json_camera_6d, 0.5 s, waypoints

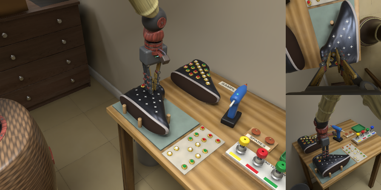R 38 -35 971, 0 78 63, -86 32 -39, 19. Camera 694, 0 -78 -63
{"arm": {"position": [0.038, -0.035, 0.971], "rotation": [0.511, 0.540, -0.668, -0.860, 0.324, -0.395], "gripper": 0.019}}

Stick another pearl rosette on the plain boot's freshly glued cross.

{"arm": {"position": [0.037, -0.032, 0.972], "rotation": [0.511, 0.540, -0.669, -0.859, 0.327, -0.393], "gripper": 0.034}}
